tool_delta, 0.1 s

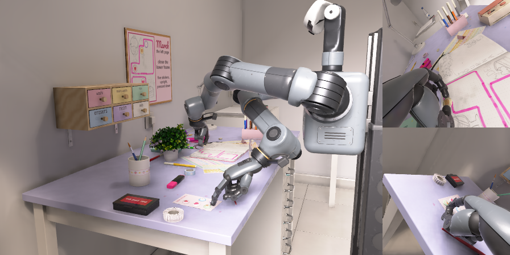R 119 372 864, -10 99 0, -99 -10 4, 0, tips 35 77 95, 30 110 120, 6 40 65, -13 38 59. L 47 337 1427, -1 100 0, -22 0 -98, 6, tips 17 -29 108, 25 -59 109, 6 -44 73, -13 -41 65. Base. Camera 376, 0 17 98, 100 2 0

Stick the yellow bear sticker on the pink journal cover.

R500500502501500500500t500500500i500496501m500500500r500500500 L503499505500500507498t500499499i500501499m500500501r500500499 B500500500
